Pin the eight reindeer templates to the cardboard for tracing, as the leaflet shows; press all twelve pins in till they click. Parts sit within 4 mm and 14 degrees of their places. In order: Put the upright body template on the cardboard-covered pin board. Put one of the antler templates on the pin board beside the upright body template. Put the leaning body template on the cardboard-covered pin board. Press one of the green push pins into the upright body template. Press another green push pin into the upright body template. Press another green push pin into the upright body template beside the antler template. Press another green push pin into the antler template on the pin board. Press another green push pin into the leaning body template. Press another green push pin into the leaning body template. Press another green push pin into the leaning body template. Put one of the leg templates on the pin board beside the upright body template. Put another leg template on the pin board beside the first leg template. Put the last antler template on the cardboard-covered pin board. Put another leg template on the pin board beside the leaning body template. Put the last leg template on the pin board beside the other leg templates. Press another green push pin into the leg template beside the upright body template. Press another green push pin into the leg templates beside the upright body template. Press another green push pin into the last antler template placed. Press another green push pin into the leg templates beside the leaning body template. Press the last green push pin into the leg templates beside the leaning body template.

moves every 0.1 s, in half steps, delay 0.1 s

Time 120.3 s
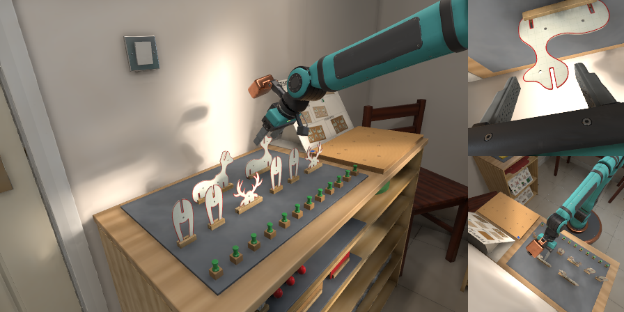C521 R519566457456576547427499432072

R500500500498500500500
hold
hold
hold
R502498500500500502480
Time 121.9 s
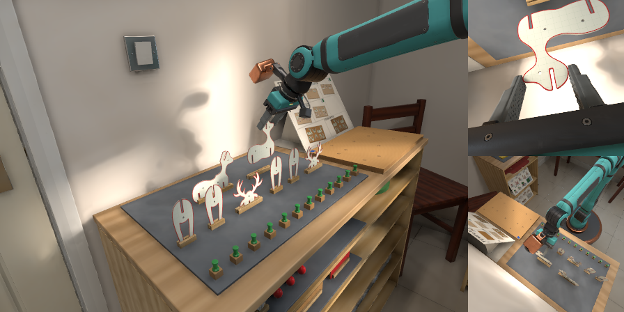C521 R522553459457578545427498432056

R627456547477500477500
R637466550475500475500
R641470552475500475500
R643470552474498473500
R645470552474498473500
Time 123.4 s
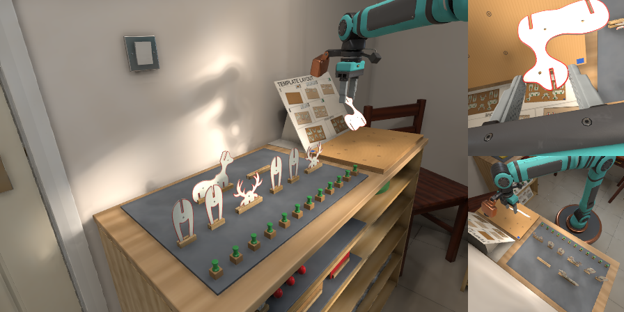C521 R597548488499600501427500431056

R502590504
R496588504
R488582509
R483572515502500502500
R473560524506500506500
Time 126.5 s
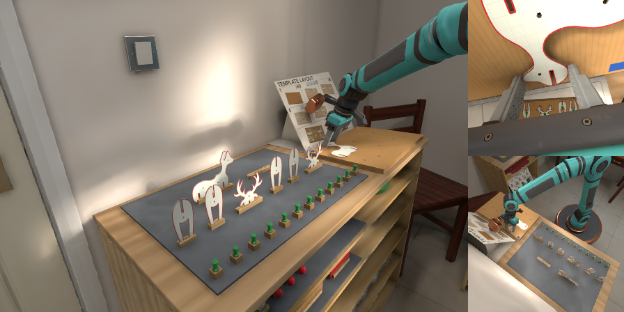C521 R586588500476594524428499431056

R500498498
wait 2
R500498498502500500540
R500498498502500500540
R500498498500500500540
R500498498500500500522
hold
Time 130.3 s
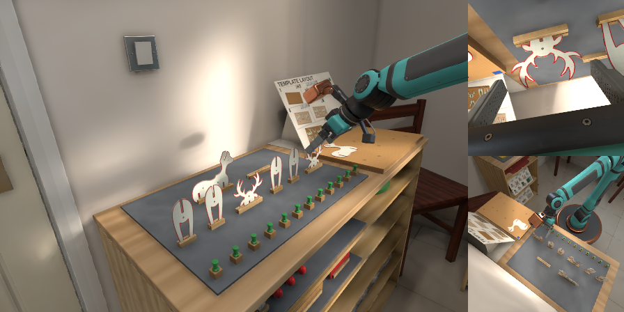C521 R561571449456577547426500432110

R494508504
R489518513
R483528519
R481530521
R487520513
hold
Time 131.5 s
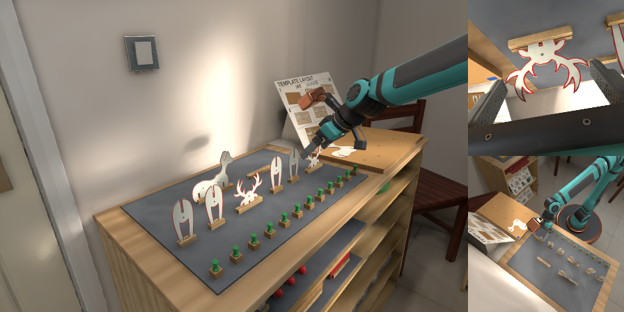C521 R557577453456577547426500432104

hold
R502486498500500500495
R502468498
R506450502
R517438511498500496500
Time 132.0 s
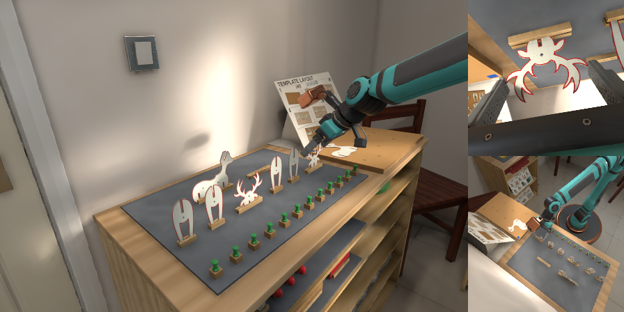C521 R557574453456577547426500432104

R538448530491500490500
R567470556483498485500
R593494577477498479500
R605508588475500477500
R609510592472500474500
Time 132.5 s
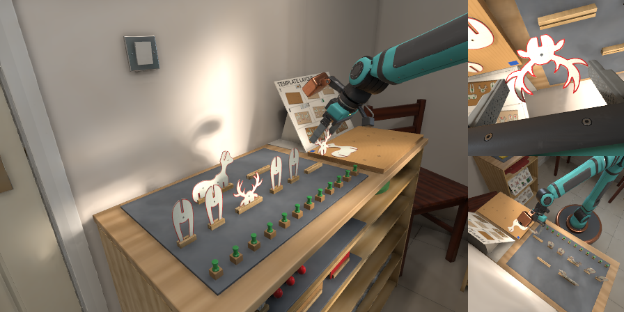C521 R570568464464585538427499431104

R611510592472500474500
R611510592472500474500
R611512592474500473500
R609512592474500473500
R609510592474500473500
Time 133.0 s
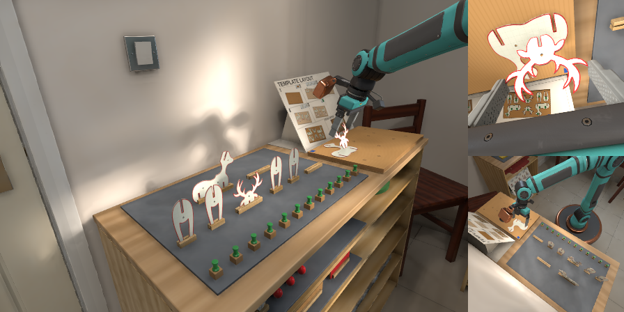C521 R592570483480596521427499431104

R609510592474500473500
R609510590474500473500
R597516587477498475500
R571528578481498479500
R536534568487500487500
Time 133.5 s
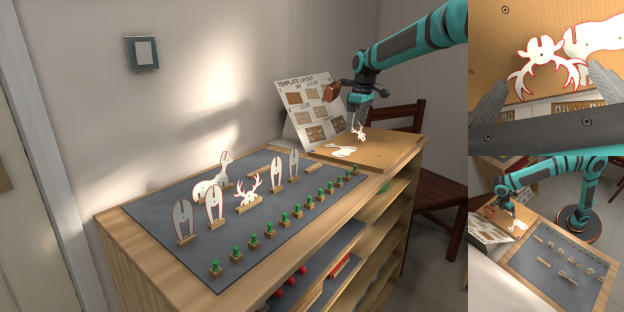C521 R613574501496600503428499431104

R499536554498500494500
R477534545508500506500
R466538538517500515500
R468544532523500521500
R473548524527500524500
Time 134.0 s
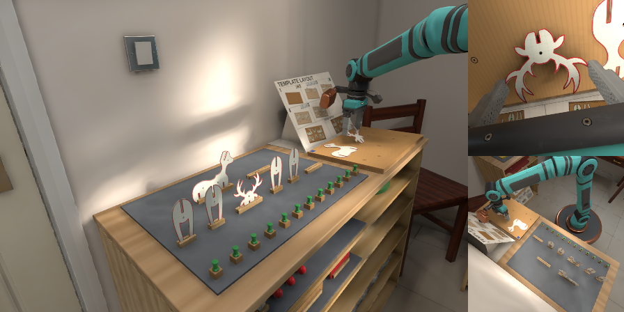C521 R610582511493599507427500431104

R483542515523500521500
R490524507517500515500
hold
hold
hold
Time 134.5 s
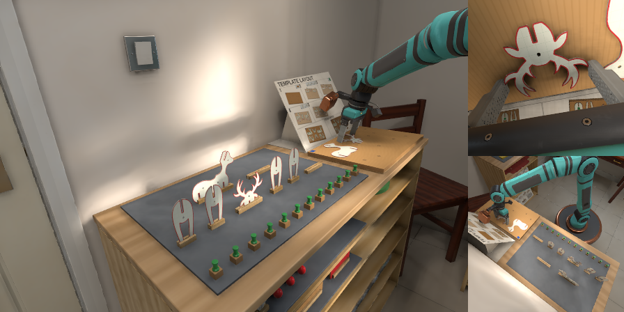C521 R608588513483597518427500431104

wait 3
R498498496
hold
hold
R498500496
R498502496
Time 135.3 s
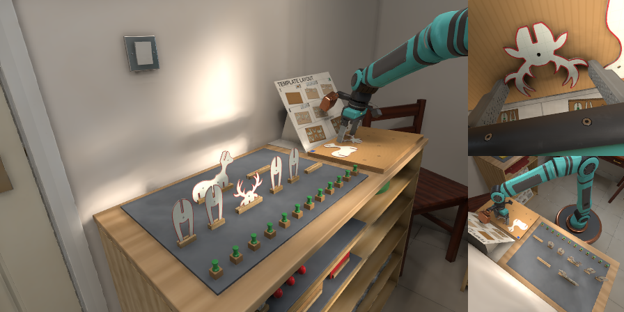C521 R608588513483597518427500431104

hold
hold
hold
R500498498
hold
hold
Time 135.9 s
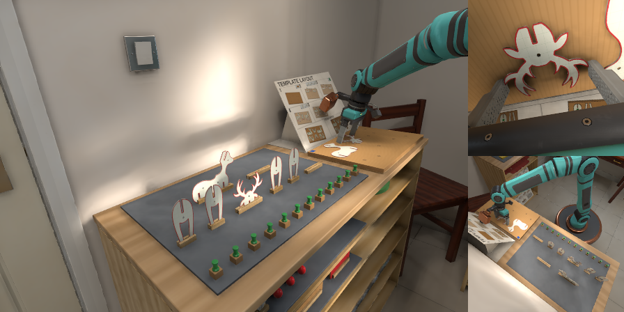C521 R608588513483597518427500431104

R500498498500500500510
R500498498500500500506
hold
hold
R496484494
R489464491
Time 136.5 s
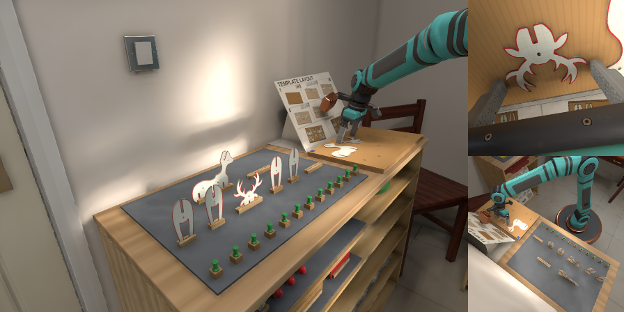C521 R608588513483597518427500431110

R468450474502500504500
R437450448502500508500
R410460425505500512500
R393468410505500512500
R387470408505500514500
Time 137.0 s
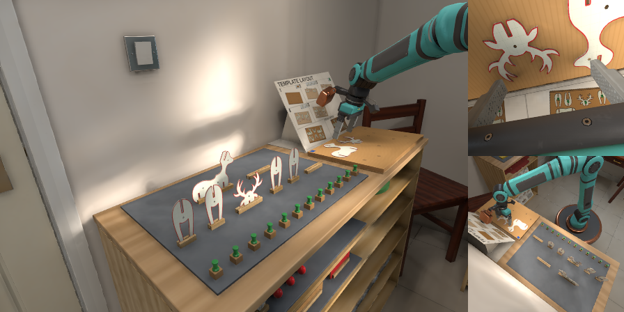C521 R598581505479596519427498431110

R386472406505500514500
R386472406505502516500
R386472406505502514500
R386472406505502516500
R384472407505500514500
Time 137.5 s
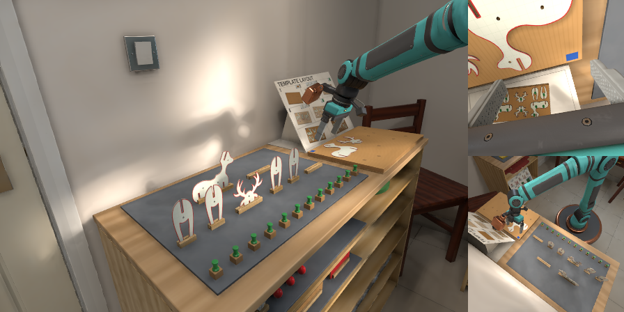C521 R575576486471593523427494432110

R386472406505500516500
R386472406505500514500
R386472406507502516500
R386474406505502516500
R386472406505502516500
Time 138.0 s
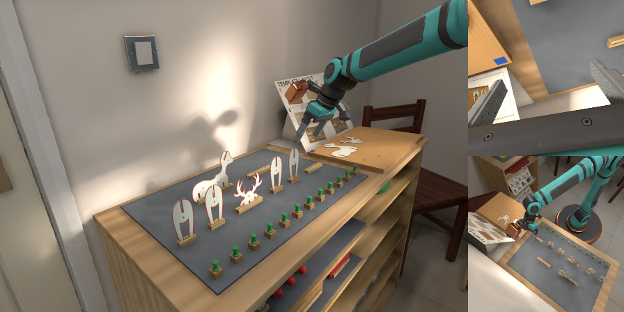C521 R552571468463589527427490432110

R386472406505502516500
R386472406505502514500
R386472406505502514500
R387472408505502514500
R387472408505502516500
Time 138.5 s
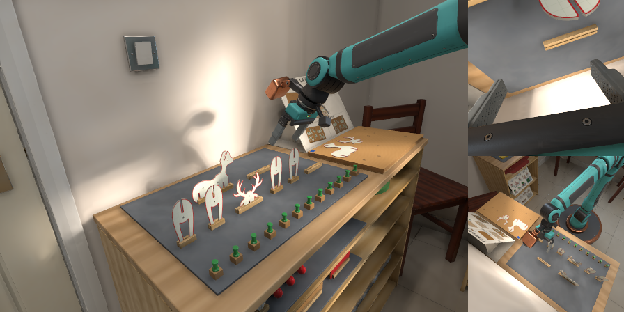C521 R529565449455584531427486433110

R387472408505502516500
R387472408505502516500
R387474410505502516500
R387480414505502514500
R398496436505502512500
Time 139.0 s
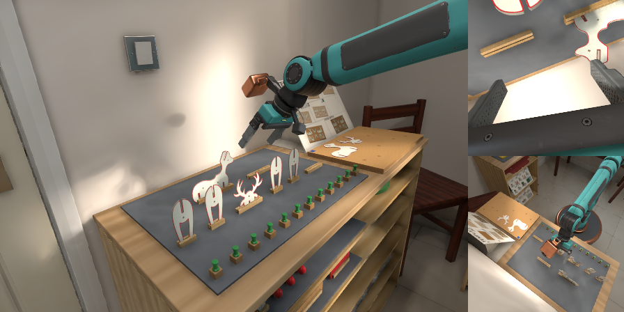C521 R508561433448579534427481434110

R416518467
R444528493
R470522504
hold
hold
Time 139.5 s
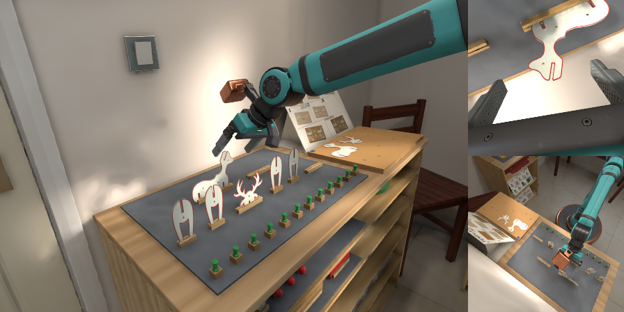C521 R492564426445575536428479434110

hold
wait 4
R504498500
hold
hold
hold
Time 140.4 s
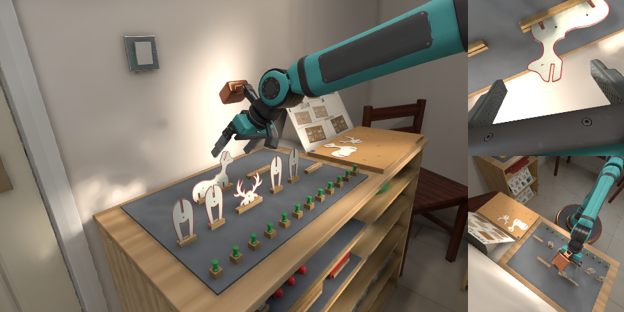C521 R492564426445575536428479434110

hold
R502498500500500500460
R502498500500500500460
R502496500500500502460
hold
hold
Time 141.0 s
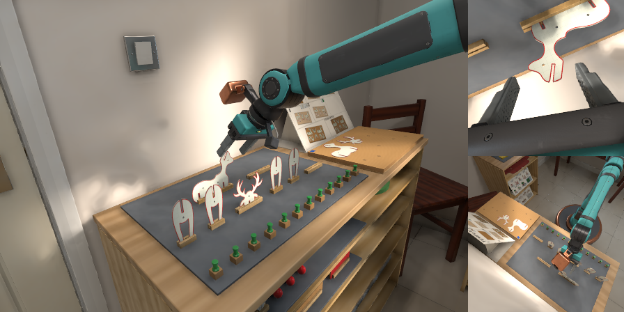C521 R492564426445575536428479434067

hold
R498504502
R490514507
R483526511
R479532515498500502500
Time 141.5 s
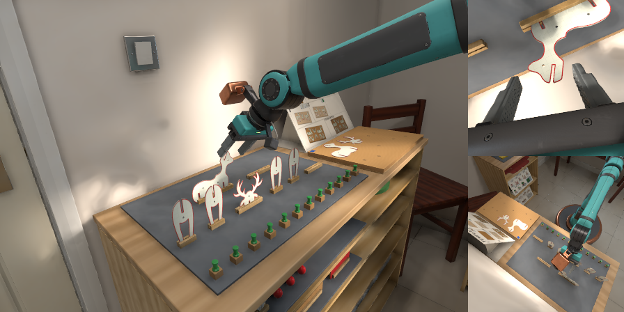C521 R491566427444575536428478434067

R481526513
R488516509
R496504502
hold
hold
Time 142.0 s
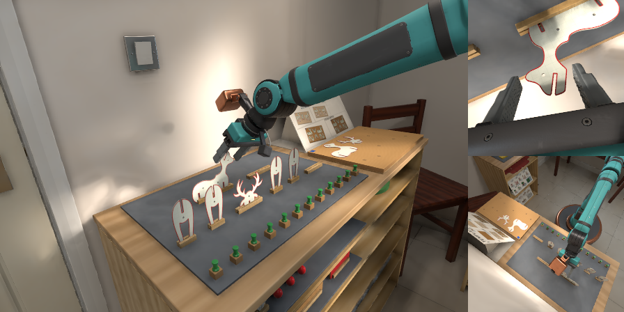C521 R489569429444575536428477434067

hold
R502498500500500500480
hold
hold
hold
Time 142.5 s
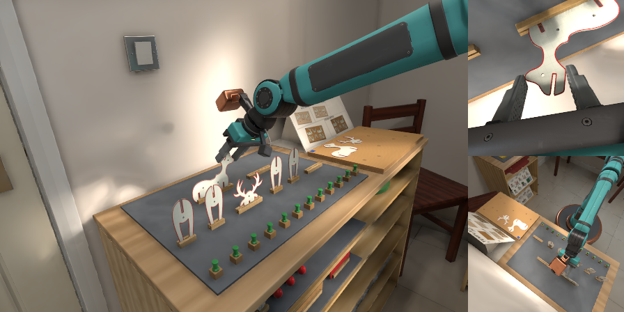C521 R489569429444575536428477434051

R502494498
R502478498500500500495
R504458500
R514440507
R533436518498500498500
R564454540496500494500
R596476559493500488500
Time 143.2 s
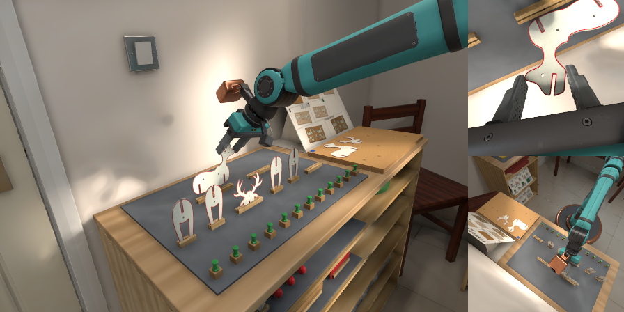C521 R491561430444575535428477434051

R616492573493500486500
R625498577493502486500
R627500579493502486500
R627502579493502484500
R627502579493502484500
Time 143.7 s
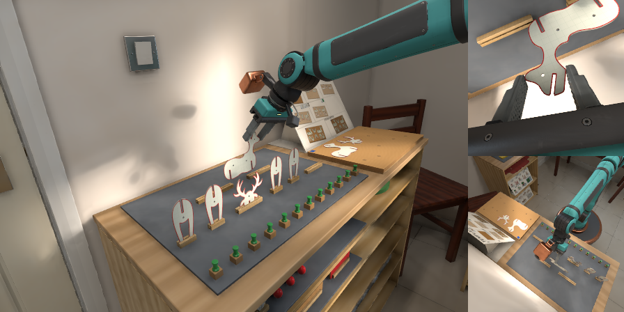C521 R514560445451581531426480436051

R627502579493502484500
R627502579493502484500
R627502579491502484500
R627502579491504484500
R629502579491504484500
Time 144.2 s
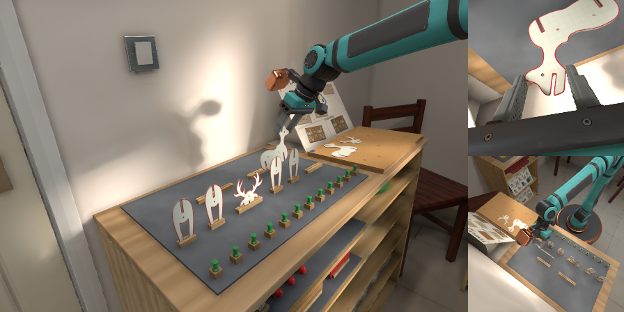C521 R539560461459587527424484437051

R627502579491504484500
R627502579491502486500
R627502579491502486500
R627504579491502486500
R627502579493504484500
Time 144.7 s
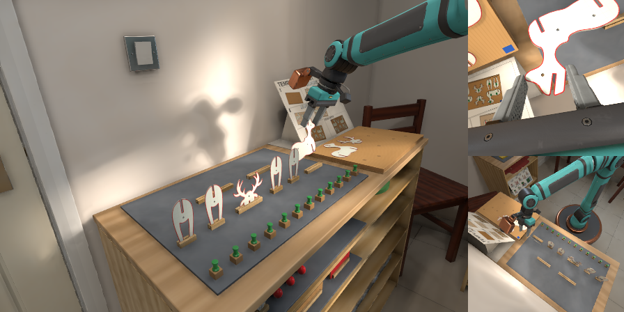C521 R564561477468592522422487440051

R627502579491504484500
R627502579491504484500
R627502581491504484500
R625502581491504484500
R625502579491504484500
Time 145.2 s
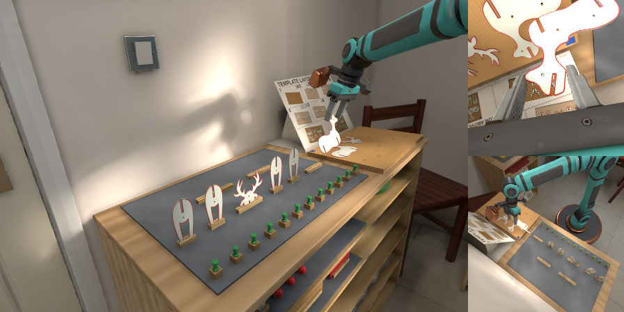C521 R589562493477596516419490442051

R625502579491502484500
R625502579491504486500
R625502579491504486500
R625502579491504486500
R625502577491504484500
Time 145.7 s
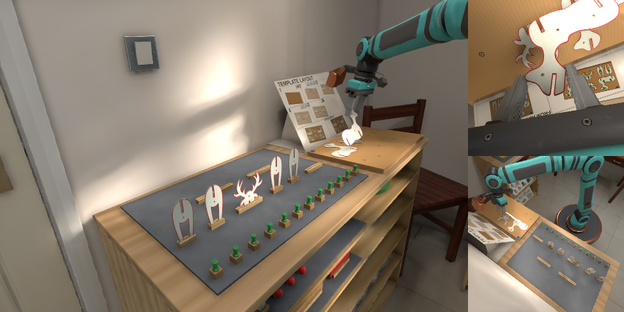C521 R615562510486599510417494445051

R625502577489504485500
R625502577489504485500
R623502579489504487500
R613508578491504486500
R594516575493504488500
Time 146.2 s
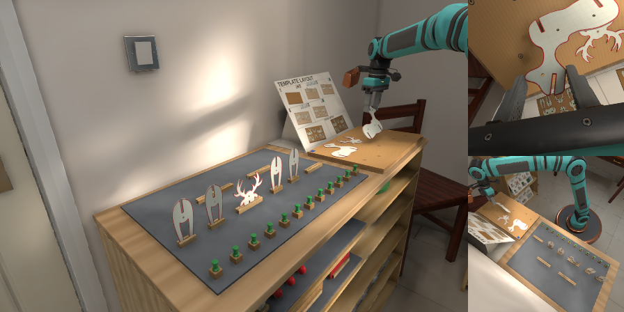C521 R640563526495600503415498447051

R554526565
R513534557500500498500
R485540549508500504500
R475542546517500509500
R474546542523500513500
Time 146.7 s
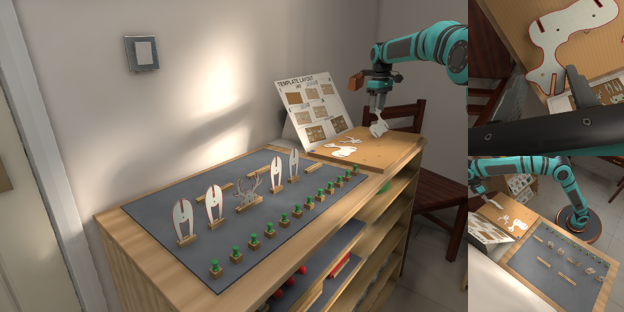C521 R647570539498600502414500448051

R474548538527500514500
R478552531529500516500
R481556525529500516500
R487558519529500516500
R491556513527500514500
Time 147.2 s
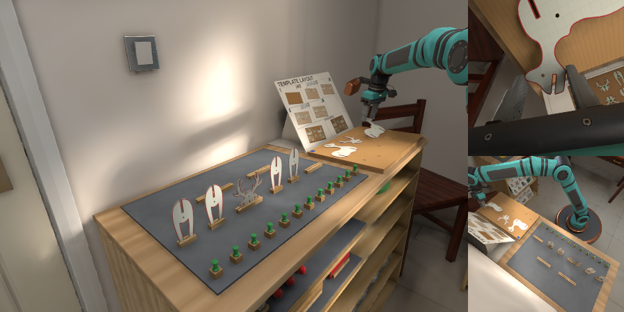C521 R643581546488597519414500448052

R494540506519500511500
hold
hold
hold
hold
